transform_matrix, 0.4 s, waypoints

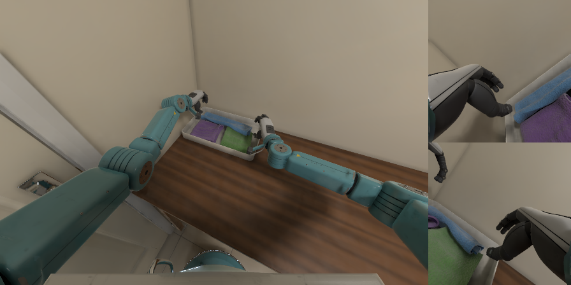R 643 -199 896, 69 11 -72, 73 -17 67, 48, tips 15 16 124, 21 78 125, 4 79 125. L 768 56 930, 45 -23 -87, -80 34 -50, 43, tips 15 -18 125, 21 -76 125, 4 -76 125. Base. Head 0 49. Camera 149 0 1354, 66 0 -75, 0 -100 0
right matrix: 0.048 0.727 0.685 0.643 0.980 -0.166 0.107 -0.199 0.192 0.666 -0.721 0.896; gripper: 0.048; thumb: 0.015 0.016 0.124; index: 0.021 0.078 0.125; middle: 0.004 0.079 0.125
left matrix: -0.405 -0.799 0.445 0.768 -0.914 0.335 -0.229 0.056 0.034 -0.499 -0.866 0.930; gripper: 0.043; thumb: 0.015 -0.018 0.125; index: 0.021 -0.076 0.125; middle: 0.004 -0.076 0.125
base: 0.000 0.000 0.000
head: -0.001 0.849

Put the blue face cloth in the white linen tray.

right matrix: -0.098 0.873 0.478 0.622 0.979 -0.002 0.205 -0.236 0.179 0.488 -0.854 0.916; gripper: 0.072; thumb: 0.015 0.003 0.124; index: 0.021 0.090 0.125; middle: 0.004 0.091 0.125
left gripper: 0.044; thumb: 0.015 -0.017 0.125
head: 0.001 0.850
